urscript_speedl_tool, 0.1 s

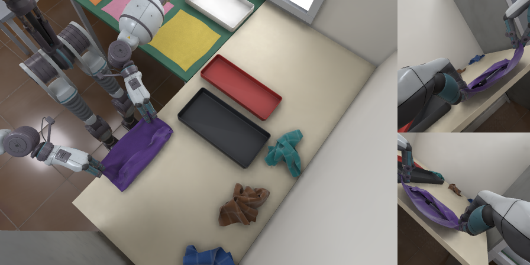R -356 966 211, 38 91 -16, 84 -41 -35, 0, tips 21 49 154, 31 63 155, 7 58 153. L -192 978 420, 26 86 -43, -48 50 72, 0, tips 20 -48 153, 29 -64 155, 5 -59 153. Base. Camera 1047, 0 94 34, 100 0 0

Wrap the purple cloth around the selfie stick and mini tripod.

speedl(in_tool([-0.011, 0.040, -0.005, 0.18, -0.12, 0.07]), a=5) # right
rq_move(255) # right
set_thumb([0.000, 0.000, 0.000]) # right
set_index([0.000, 0.000, 0.000]) # right
set_middle([0.000, 0.000, 0.000]) # right
speedl(in_tool([-0.007, -0.050, -0.007, -0.39, 0.00, -0.07]), a=5) # left
rq_move(255) # left
set_thumb([0.000, 0.000, 0.000]) # left
set_index([0.000, 0.000, 0.000]) # left
set_middle([0.000, 0.000, 0.000]) # left
set_base([0.000, 0.000, 0.00])
